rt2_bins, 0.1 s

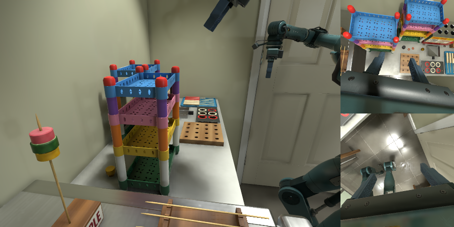R 347 -288 233, 0 0 -100, 0 -100 0, 110. L 508 220 427, 57 10 -82, 17 -98 0, 60. Base. Camera 348 751 379, 45 -82 -36, -88 -48 -2

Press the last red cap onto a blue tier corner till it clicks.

1 128 128 128 128 128 128 0 128 128 128 128 128 128 115 128 128 128
